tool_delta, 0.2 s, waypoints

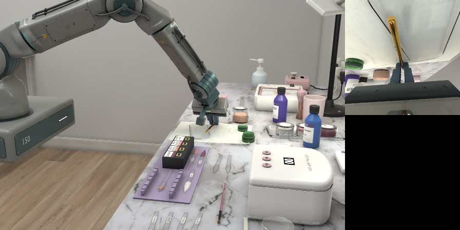R 142 422 1360, 22 73 65, -95 1 31, 8. Base. Camera 440, 0 28 96, 100 1 0

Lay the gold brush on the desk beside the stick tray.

R485498482500502498499 B500500500
